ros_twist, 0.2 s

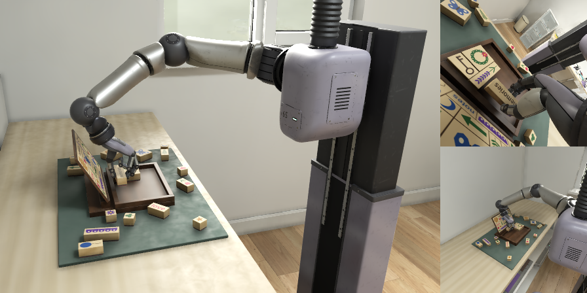R 486 -240 77, 10 -1 -99, -99 10 -10, 22, tips 12 22 104, 20 56 105, 6 56 105, -8 35 49. Base. Camera 702 812 580, -41 -84 -37, -90 43 3

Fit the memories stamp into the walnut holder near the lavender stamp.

twist: {linear: {x: -0.002, y: 0.000, z: -0.021}, angular: {x: 0.02, y: -0.04, z: -0.04}}
gripper: {position: 0.007}
thumb: {thumb_x: 0.000, thumb_y: 0.000, thumb_z: 0.000}
index: {index_x: 0.000, index_y: 0.000, index_z: 0.000}
middle: {middle_x: 0.000, middle_y: 0.000, middle_z: 0.000}
ring: {ring_x: 0.000, ring_y: 0.000, ring_z: 0.000}
cmd_vel: {linear: {x: 0.000, y: 0.000}, angular: {z: 0.00}}
